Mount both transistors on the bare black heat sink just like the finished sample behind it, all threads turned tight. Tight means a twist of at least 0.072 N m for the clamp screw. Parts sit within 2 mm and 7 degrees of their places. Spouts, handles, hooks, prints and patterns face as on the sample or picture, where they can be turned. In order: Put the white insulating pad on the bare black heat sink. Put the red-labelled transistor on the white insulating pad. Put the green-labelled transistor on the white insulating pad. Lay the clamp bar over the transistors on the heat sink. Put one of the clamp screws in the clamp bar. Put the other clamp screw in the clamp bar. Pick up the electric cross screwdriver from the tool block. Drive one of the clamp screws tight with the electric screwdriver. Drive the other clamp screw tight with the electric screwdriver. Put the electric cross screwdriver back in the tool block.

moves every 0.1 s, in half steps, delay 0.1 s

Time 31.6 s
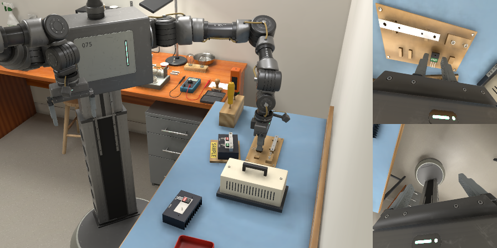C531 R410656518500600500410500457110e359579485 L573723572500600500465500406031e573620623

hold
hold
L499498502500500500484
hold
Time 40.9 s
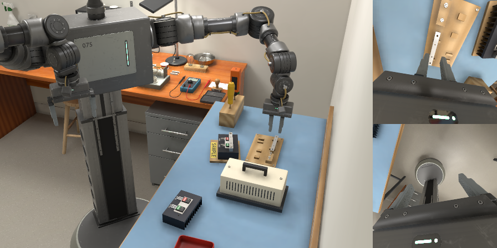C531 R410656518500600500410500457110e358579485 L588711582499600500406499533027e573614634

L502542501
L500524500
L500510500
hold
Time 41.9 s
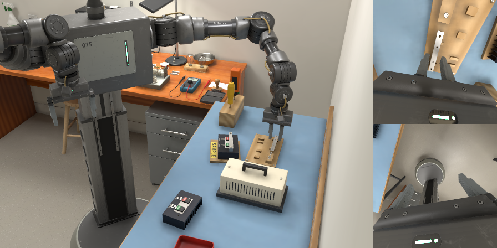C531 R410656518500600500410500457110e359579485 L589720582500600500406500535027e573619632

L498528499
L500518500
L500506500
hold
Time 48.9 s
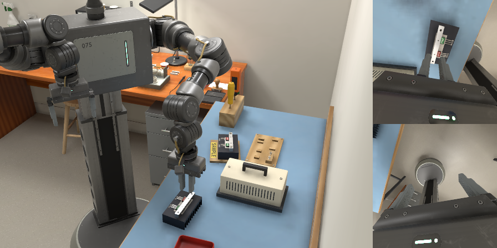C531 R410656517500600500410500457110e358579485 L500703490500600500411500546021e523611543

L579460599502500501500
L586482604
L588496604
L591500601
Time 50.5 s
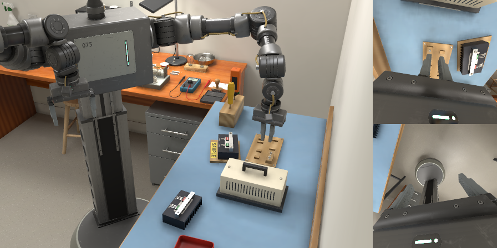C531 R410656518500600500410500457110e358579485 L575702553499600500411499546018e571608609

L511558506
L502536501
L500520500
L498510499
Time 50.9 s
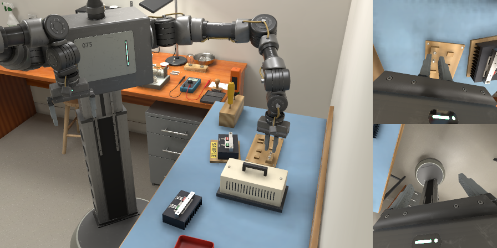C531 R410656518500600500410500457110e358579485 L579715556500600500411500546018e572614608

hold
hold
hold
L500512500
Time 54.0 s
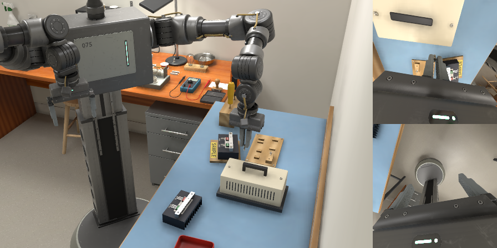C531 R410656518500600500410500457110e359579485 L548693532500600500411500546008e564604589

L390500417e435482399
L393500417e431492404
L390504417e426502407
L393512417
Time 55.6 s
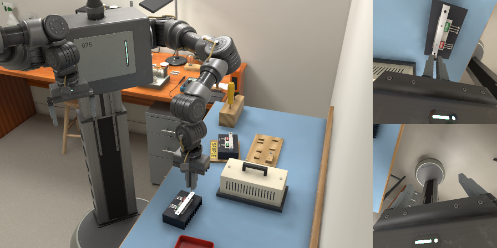C531 R410656518500600500410500457110e358579485 L503710497500600500411500546008e529613546

L500508503
L500504500
hold
L500500500
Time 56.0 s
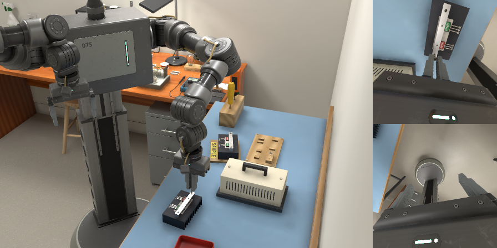C531 R410656518500600500410500457110e358579485 L503711498500600500411500546008e529614546

hold
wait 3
L500502500
L500504500
L500506500
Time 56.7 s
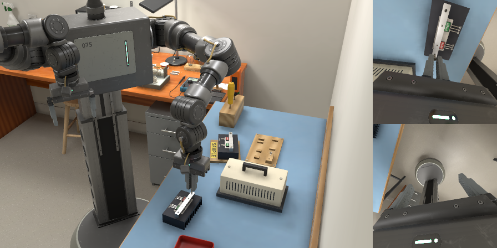C531 R410656518500600500410500457110e358579485 L503711498500600500411500546008e529615546

L500506500
L500508500
L500510500
L500512500
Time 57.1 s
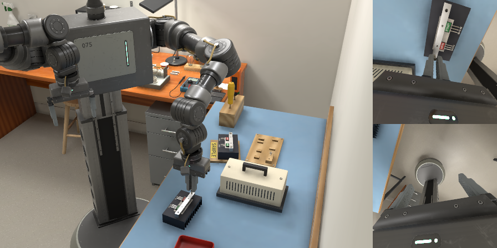C531 R410656518500600500410500457110e358579485 L503712498500600500411500546008e529615546

L500512500
L499512502
L499510502
L500508500
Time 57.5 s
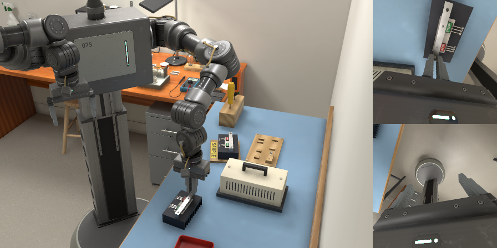C531 R410656518500600500410500457110e358579485 L503715498500600500411500546008e528617546

L500504500500500500509
L500502500
hold
hold
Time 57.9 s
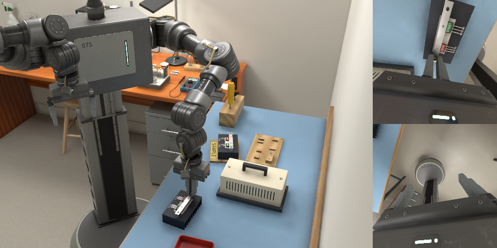C531 R410656518500600500410500457110e358579485 L503716498500600500411500546013e528618545

hold
hold
L502484501
L502466501
L506442505
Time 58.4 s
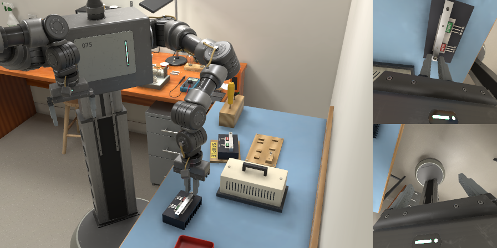C531 R410656518500600500410500457110e358579485 L503714498500600500411500546017e528618546

L514428514
L539418534
L566422555
L591440575500500500500
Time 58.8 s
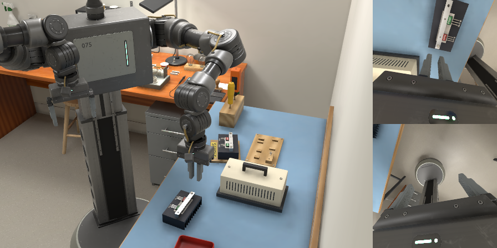C531 R410656517500600500410500457110e358579485 L508700502500600500411500546017e533608549

L602462587e587462593
L607482591
L607492591
L607498591
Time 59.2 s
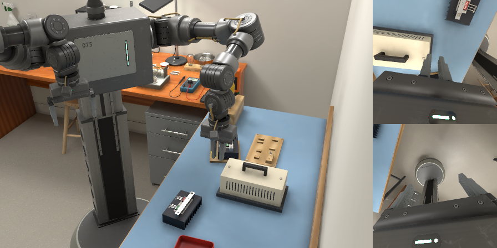C531 R410656518500600500410500457110e358579485 L528693518500600499411500546017e550601567

L608500592
L611500592
L608502592
L608504592e539504605
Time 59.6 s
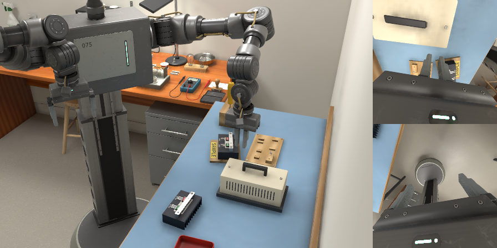C531 R410656518500600500410500457110e358579485 L549693536500600500411500546017e563601588

L607508591e531506602
L604522588e524516588
L599542582e520528577
L582568568
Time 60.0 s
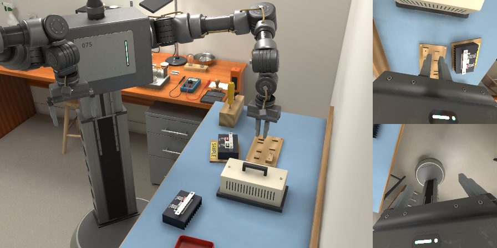C531 R410656518500600500410500457110e358579485 L570696553500600500411500546017e570603608

L561586552e511556532
L536582529e507554516
L516566512e505538504
L503540502
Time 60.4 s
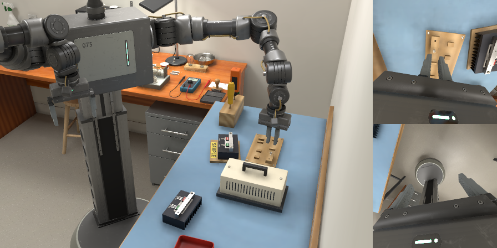C531 R410656518500600500410500457110e358579485 L581712562500600500411500546017e573613615

L498522499
L498510499
hold
hold
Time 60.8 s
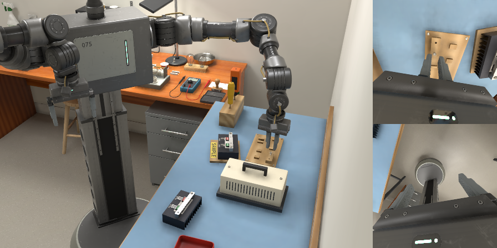C531 R410656518500600500410500457110e359579485 L581716562500600500411500546017e573616614

hold
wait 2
L498514499
L498528499
L500534500
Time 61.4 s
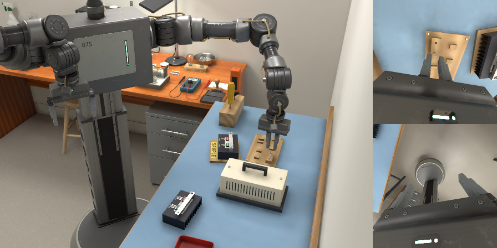C531 R410656518500600500410500457110e359578485 L581717562500600500411500546017e573616614

L500526500
L500514500
hold
hold
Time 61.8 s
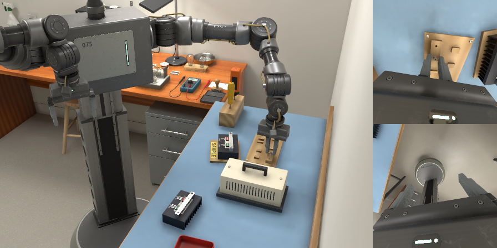C531 R410656518500600500410500457110e359578485 L581722562500600500411500546017e572619612

L500500500500500500489
hold
hold
hold
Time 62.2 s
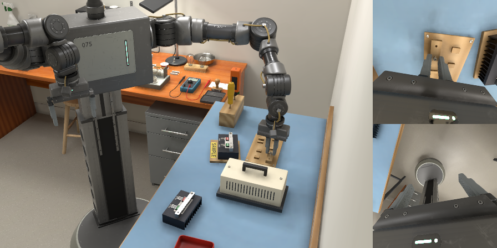C531 R410656518500600500410500457110e359579485 L581722562500600500411500546009e572619612

hold
hold
L498484499
L498466499
L497444498
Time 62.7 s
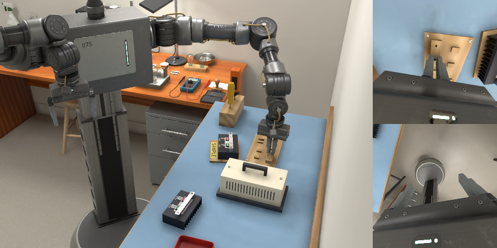C531 R410656518500600500410500457110e359579485 L581721562500600500411500546008e572618612

L491428495
L474408482
L455400464500500500500
L431412442
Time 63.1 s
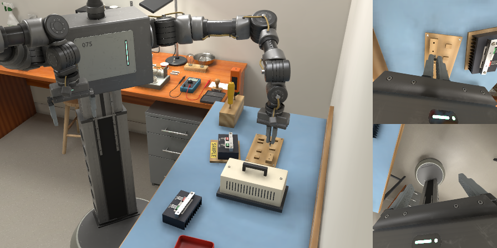C531 R410656518500600500410500457110e359579485 L578705560500600500411500546008e573612615

L412432427e484458436
L400460417e478466416
L397480415e471476402
L393494409
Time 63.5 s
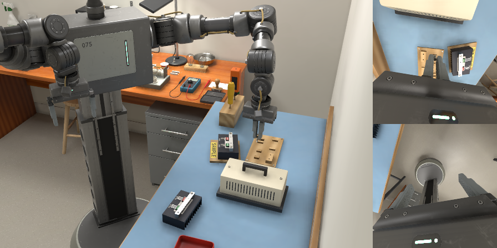C531 R410656518500600500410500457110e359579485 L561694545500600500411500546008e570604604

L395498411
L398502410
L400500407
L400500404e431492391
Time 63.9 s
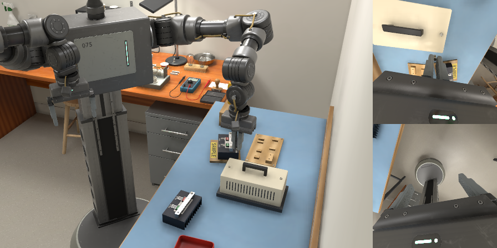C531 R410656518500600500410500457110e359579485 L540693528500600500411500546008e562603584

L401500403e422480396
L402500401e413484400
L403498400
L406500399
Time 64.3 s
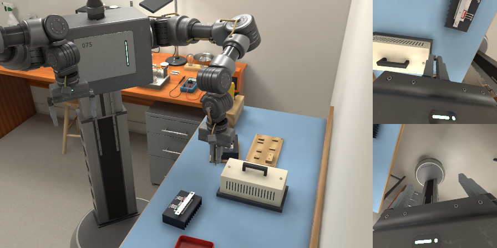C531 R410656518500600500410500457110e359579485 L521693509500600500411500546008e546601563

L410504398
L410512398
L412522402
L423540413
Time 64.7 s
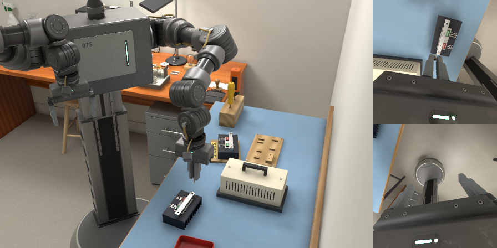C531 R410656518500600500410500457110e359579485 L503695489500600500411500546008e525604545

L440556431
L465560457
L485552480
L501534496
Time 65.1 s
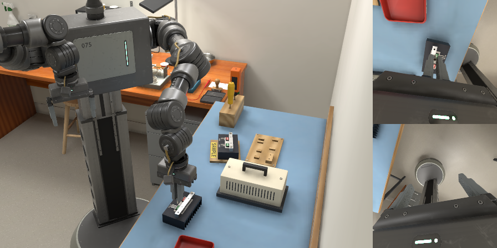C531 R410656517500600500410500457110e359579485 L492705477500600500411500546008e503614535

L503518500
L503510500
L500510500
L500510500
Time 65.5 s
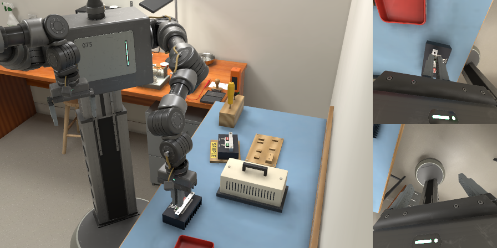C531 R410656518500600500410500457110e359579485 L492709476500600500411500546008e501618534

L500510500
L502508501
L502508501
hold
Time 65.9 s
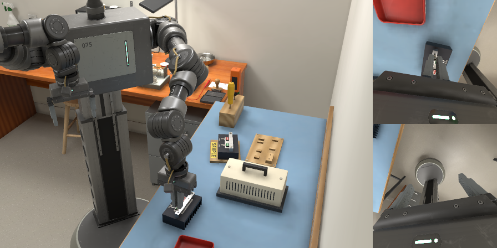C531 R410656518500600500410500457110e358579485 L492711476500600500411500546008e501619534

hold
hold
L499502502
L500504500
L500506500
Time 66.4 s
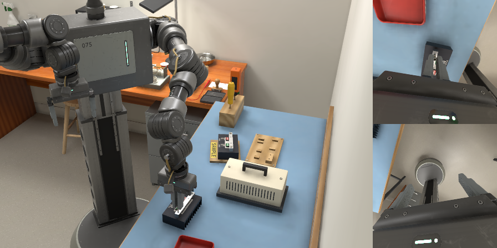C531 R410656518500600500410500457110e358579485 L492711476500600500411500546008e501620534

L500506500
L500506500
L502508501
L502508501
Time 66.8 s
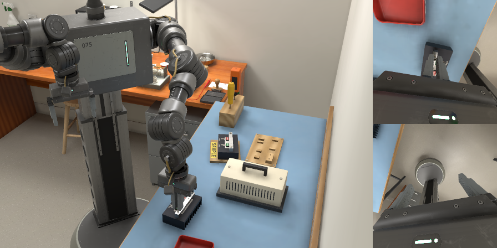C531 R410656518500600500410500457110e358579485 L492713476500600500411500546008e501621534

L500510500
L500510500
L500512500
L500512500
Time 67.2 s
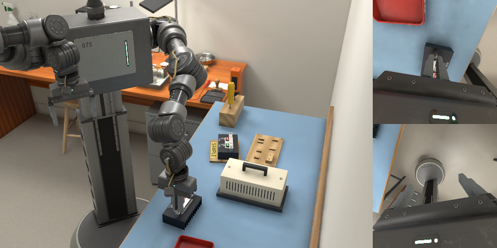C531 R410656518500600500410500457110e358579485 L492714476500600500411500546008e500622534

L499510502
L499506502500500500509
hold
hold
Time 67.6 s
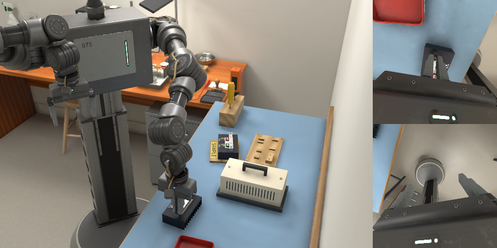C531 R410656518500600500410500457110e359579485 L492716476500600500411500546010e500623534

hold
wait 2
L500484500
L500466500
L500440500500502500500
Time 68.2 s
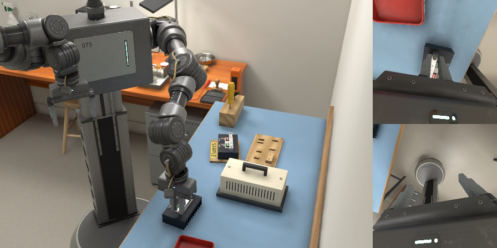C531 R410656518500600500410500457110e358579485 L492715476500600500411500546017e500623534

L502422501500504500539
L502394504500506500500
L505376509500510500500
L514366521500514500500
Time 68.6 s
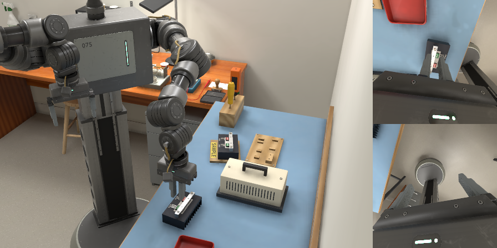C531 R410656518500600500410500457110e358579485 L492698477500600499413500549025e503612535

L524370537500516500500e545396536
L541384558502518501500e567398554
L554400579502520501500e580398569
L568428598502520501500e593412585
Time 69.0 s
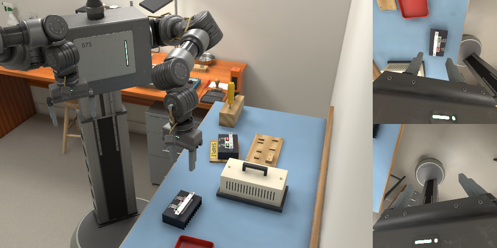C531 R410656517500600500410500457110e358579485 L498673485500600499419501558056e512592542

L573452610502520501500
L578476617502520501500
L582490619502520501500
L583498620503520500500
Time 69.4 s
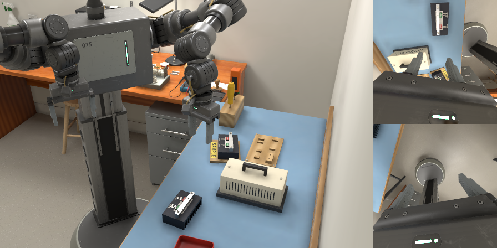C531 R410656518500600500410500457110e358579485 L512664506500600499428501569056e532578560

L582502619503520500500
L580502618500520500500
L582502619500520500500e572500619
L580502621502516501500e562504621
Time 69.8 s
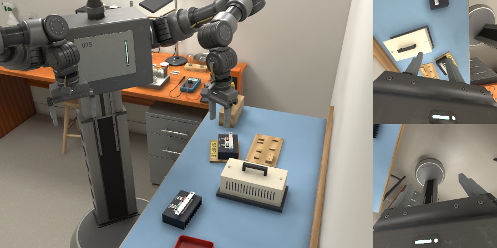C531 R410656518500600500410500457110e358579485 L528664529500600499438501578056e550577581

L578502617503514500500
L572504609503512500500
L563506594501510498500
L548510572
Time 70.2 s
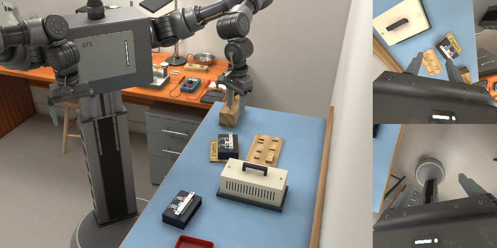C531 R410656518500600500410500457110e358579485 L543665551500600499446500584056e562579605

L531512545
L515508522
hold
hold
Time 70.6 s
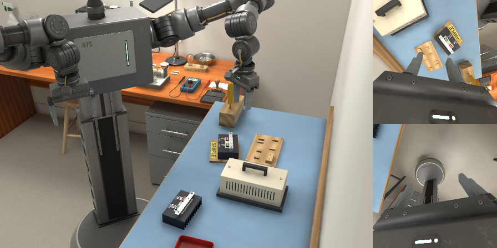C531 R410656518500600500410500457110e358579485 L549667559500600499447500585056e566583616

L498500499
hold
B500500503
B500500512
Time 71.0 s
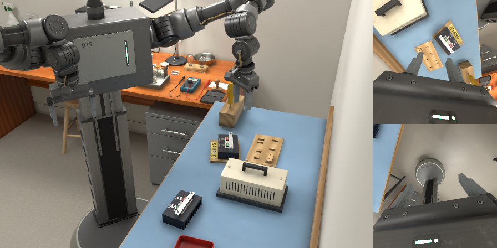C531 R410656518500600500410500457110e358579485 L549667559500600500447500585056e566583616

B500500525
L502500501 B500500537
R503498502 B500500549
L503500505 B500500558
